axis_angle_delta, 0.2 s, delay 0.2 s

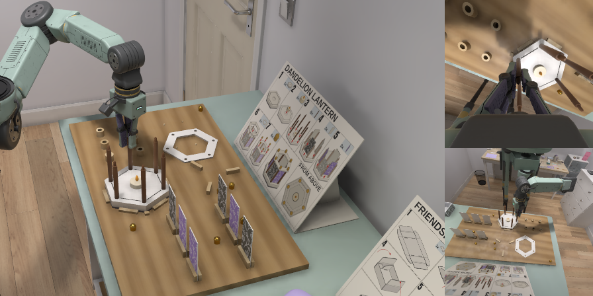R 529 -127 138, -1 0 -100, 17 -98 0, 9. Base. Camera -122 -1272 1054, 53 62 -58, 78 -62 5

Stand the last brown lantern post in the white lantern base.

position: 0.0 0.0 -0.1; gripper: 3.6
